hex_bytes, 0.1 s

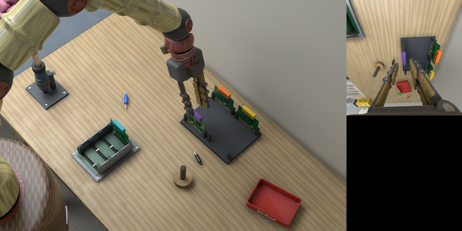R 80 1347 932, 23 94 -24, 73 0 68, 36. Camera 1483, 1 83 55, 100 -1 0

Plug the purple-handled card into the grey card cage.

820807862800800800BAA
